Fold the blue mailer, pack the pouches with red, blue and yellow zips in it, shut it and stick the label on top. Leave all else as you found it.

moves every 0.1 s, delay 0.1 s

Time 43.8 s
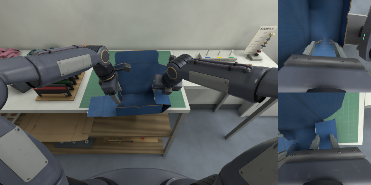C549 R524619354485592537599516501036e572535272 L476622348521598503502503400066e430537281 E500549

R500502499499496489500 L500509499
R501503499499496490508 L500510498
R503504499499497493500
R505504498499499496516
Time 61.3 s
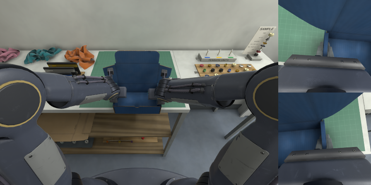C549 R524635361500583556600500499009e555534279 L471635363500583556600500500009e451533277 E500549

R503503530 L499501530
R503503527503500500521 L499501528
R502502518 L499501518
hold
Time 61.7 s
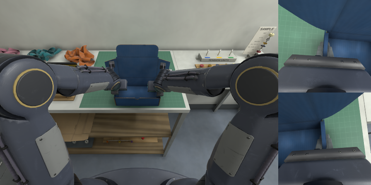C549 R524635372500584555600500499009e554537287 L471635375501583555600500500009e450537285 E500549

hold
R503503501
hold
hold
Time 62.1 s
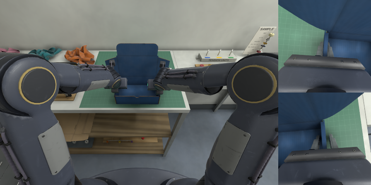C549 R524635374500583556600500499030e554538287 L471635376500583555600500500009e450537286 E500549

hold
R503502500500501501505
R503493494494507506500
R503482486488514513510
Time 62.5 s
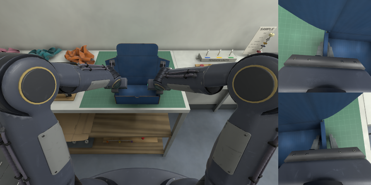C549 R524635374500583555600501499030e554538287 L471635376500584555600500500009e450537286 E500549

R501474481485517517500
R500473481484517518513 L500502501
R502474483483517518500 L500503501
R507476486483517518505
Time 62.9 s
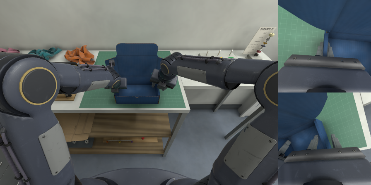C549 R525625366489593535593522470045e564537283 L471635376500583556600500500009e451537286 E500549

R513479491483516517500
R519481496483516517505
R524483499483517517500
R527484501482518518504
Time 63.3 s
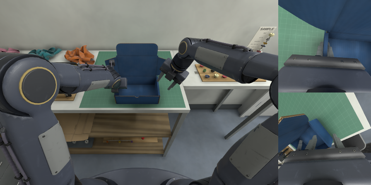C549 R531616363471594516574533441055e570538282 L471635376500583555600500500009e450537286 E500549

R524486505483517517500
R521487511483516517500
R514489521483516517500
R509492532483517517503
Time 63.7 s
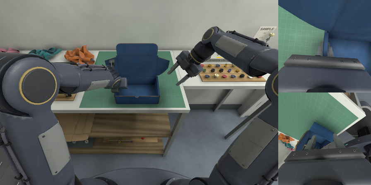C549 R541609367449586502547530417059e575542287 L471635376500583555600500500009e450537286 E500549

R504495540483517517500
R501496543484517517500
R497498542484517516500
R493500539485516515500
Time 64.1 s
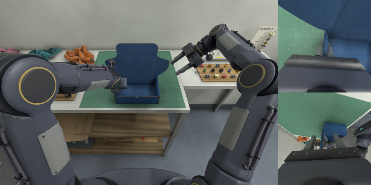C549 R543607382431572498521517404062e577556305 L471635376500583555600500500009e450537286 E500549

R483505529488512512500
R475508517492509509503
R480505507496505505500
hold
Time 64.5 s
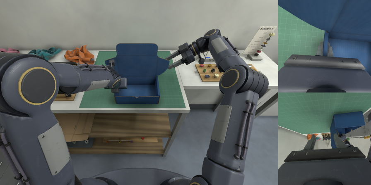C549 R536609395418557500500500400062e576569317 L471635376500583555600500500009e450537286 E500549

hold
hold
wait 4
R500499498
hold
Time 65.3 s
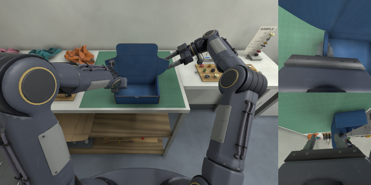C549 R536609395418557500500499400065e576570317 L471635376500583555600500500009e450537286 E500549

hold
hold
R499499487
R498498475
R496498470
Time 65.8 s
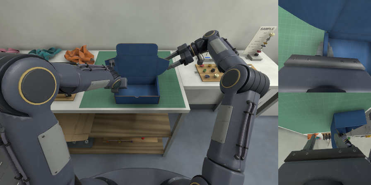C549 R535609393418557500500499400065e576567315 L471635376500584555600500500009e450537286 E500549

R492501472
R485500476
R479497482
R476490491
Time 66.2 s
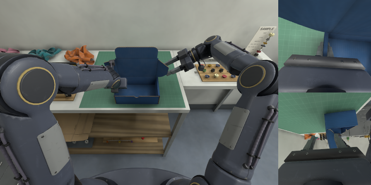C549 R532609382418557500499500400065e578557306 L471635376501583556600499499009e450537286 E500549

R477484499500500500487
R478479501
R479478500500500500461
R479481498
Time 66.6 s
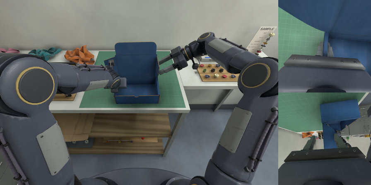C549 R523604380418557500500500400065e575553303 L471635376501583556600499500009e449537286 E500549

R479486498500500500460
R486492500500501500472
R494497503500501500473
R499500504
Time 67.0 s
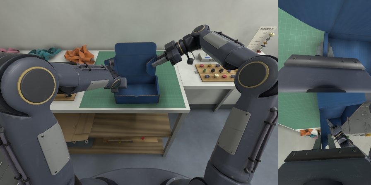C549 R515598380418558500500500400015e572551303 L471635376501583555600499500009e450537286 E500549

R499500503
hold
hold
hold
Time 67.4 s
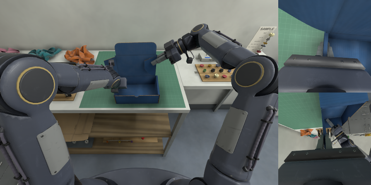C549 R515598381418558499500499400006e571552304 L471635376501583555600499500009e450537286 E500549

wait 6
R500500501501501501513
hold
hold
R499499500500502500500
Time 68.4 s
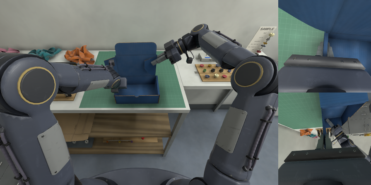C549 R515598381418557499501500400005e571553305 L471635376501583555600499500009e450537286 E500549

hold
hold
R500498499501501501500
R501487499501500508500
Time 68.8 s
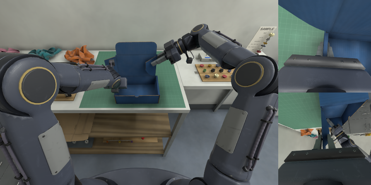C549 R515598381418557500500499400019e571553304 L471635376500583555600500501009e450537286 E500549

R501475500500500516500
R501470500500500519500
R499469500500500519500
R497469500500500520500
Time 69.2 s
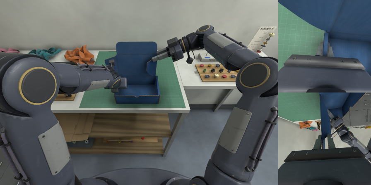C549 R515589381409541500500500400019e575554304 L471635376500583555600500500009e450537286 E500549

R496473500500500518500
R497482500500500512500
hold
hold
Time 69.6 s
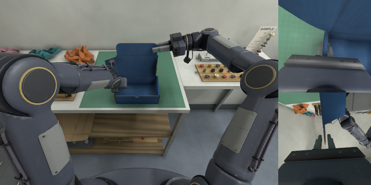C549 R514578382402518500500500400018e579556305 L471635376500583555600500500009e450537286 E500549

R500500499500500500482
hold
hold
hold
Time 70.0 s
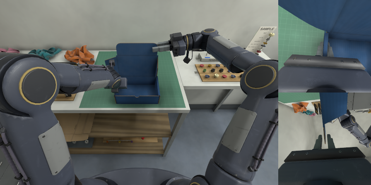C549 R514578382401517500500500400010e579556305 L471635376500583555600500500009e450537286 E500549

hold
R499501499
hold
hold
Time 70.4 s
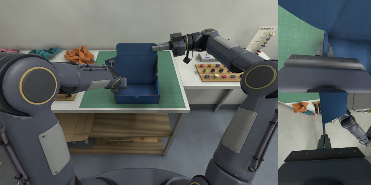C549 R514578382401517500500500400002e579556305 L471635376500583555600500500009e450537286 E500549

R499501499
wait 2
L500500500
L500499500504500500521
L500499501
R500502499 L500499501
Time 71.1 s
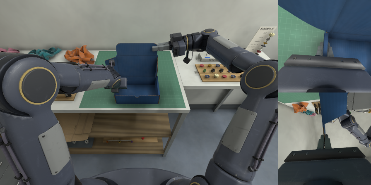C549 R514578382401517500500500400002e579556305 L471635376500584555600500500009e450537286 E500549

hold
hold
hold
R499498498 L500497497501501500500
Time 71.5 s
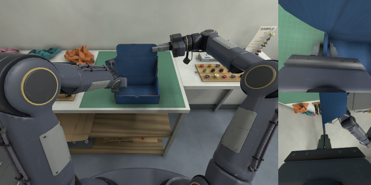C549 R514579382401517500500500400002e579556305 L471635376500583556600500500030e451537285 E500549

L500484487497508503500
L499468476493515507500
L497461470491519508500
L496462468490520508500
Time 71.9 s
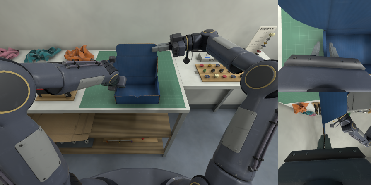C549 R514579382401517500500500400002e579556304 L471626370502586551599506485030e443535280 E500549

L493465467489519508500
L490467465489520509500
L487470464490520509500
L486470462490520508500
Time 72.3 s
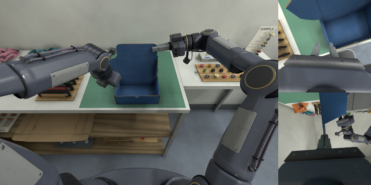C549 R514579382401517500500500400002e579556305 L468613358504592538591513460030e432533269 E500549

L485472461489519508500
L485473463489518508500
L491482477493512505500
L497493491
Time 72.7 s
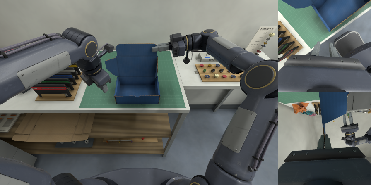C549 R514579382401517500500500400002e579556305 L462601342501597523574515434030e425533259 E500549

hold
hold
hold
R501499497 B501500500
R502499495 L500500499 B503501500
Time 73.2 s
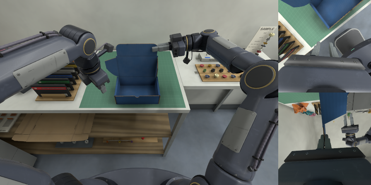C549 R514579382401517500500500400002e579556305 L461599340500598521571515431030e425533258 E500549

R503499494 B505503500
R503500492 B507504500
R503500490 B509505500
R505499489 B510505499
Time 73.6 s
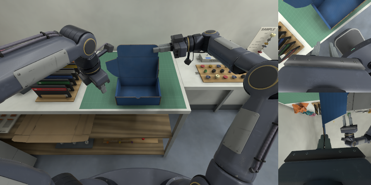C549 R515579380401517500500499400002e580555303 L461600340500598521571515431030e425533259 E500549

R506499487 B512506499
R507498485 B513506500
R506499486 B513507500
R507499485 B514507500
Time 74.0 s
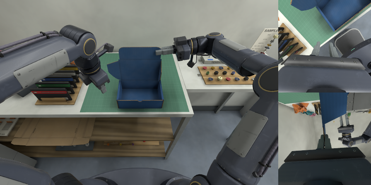C549 R518579375401517500500500400002e582552298 L461600340500598521571515431030e425533259 E500549

R507499485 B514507500
R507500486 B513507500
R507499485 B513507499
R505499486 B512506500
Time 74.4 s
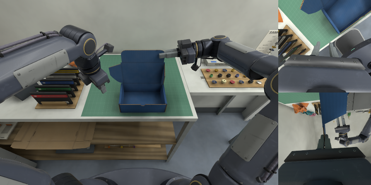C549 R521579369401517500500500400002e584549293 L461600340500598521571515431030e425533258 E500549

R505500489 B511505500
R505499489 B510505500
R504499491 B508504500
R502499493 B506503500
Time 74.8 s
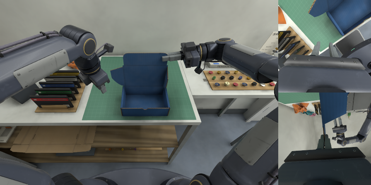C549 R523579364401517500500500400002e585547288 L461600340500598521571515431030e425533259 E500549

R502499495 B504502500
hold
hold
hold
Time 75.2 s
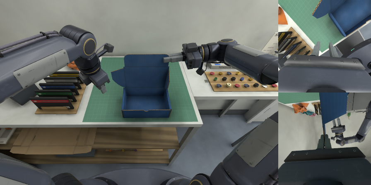C549 R524579362401517500500500400002e585546287 L461600340500598521571515431030e425533259 E500549

R500501499 L475501499498511501500
R500502499 L450503500495522502500
R499501499500500499500 L439503499494526503500
L441503499494527503500
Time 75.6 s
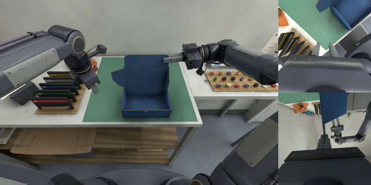C549 R524579362401517500500500400002e585547287 L450600341502598517559513420030e423534257 E500549

L440503499494527503500
L440504499494527503503
L440504499494525503500
L440505499495523503500
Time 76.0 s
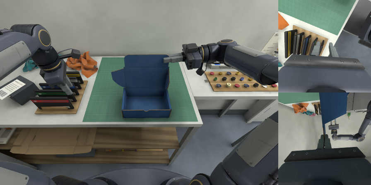C549 R525579362401517500500500400002e585547287 L425602340503600507523506403030e422534258 E500549

L443508499497517503500
L445509499498513502503
L467507500499507501500
L489505500
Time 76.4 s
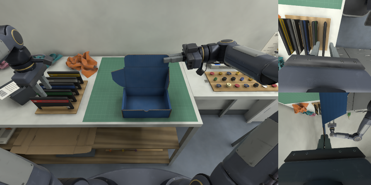C549 R525579362401517500500500400002e586547287 L400605340501600501496501400033e421536265 E500549

hold
L501500499
hold
hold
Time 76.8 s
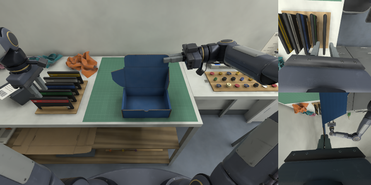C549 R524579362401517500500500400002e586547287 L397607340500600500495500400033e421536266 E500549

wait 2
L504513499500497500500
L507526498500495500500
L505529499500496500500
L502526499
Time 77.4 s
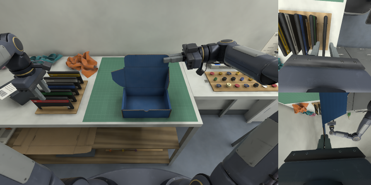C549 R524579362401517500500500400002e586547287 L399612340500600500498500400033e421536267 E500549

L500516499
L500505499
hold
L500499499500500500477
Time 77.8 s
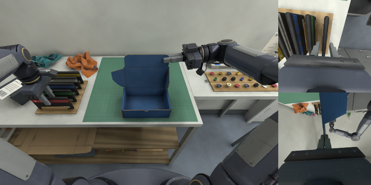C549 R524579362401517500500500400002e586547287 L399620340500600500500500400033e421537269 E500549

hold
L500499499
hold
hold
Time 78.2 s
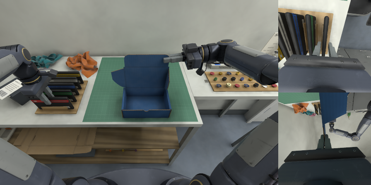C549 R524579362401517500500500400002e586547287 L399620340500600500500500400018e420537269 E500549

hold
L500499499500500500497
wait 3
L501496499
L505480499
L510464499
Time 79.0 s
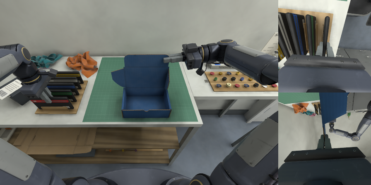C549 R524579362401517500500500400002e586547287 L399618340500600500500500400011e421537269 E500549

L519459499
L527463499
L535469499
L540473499
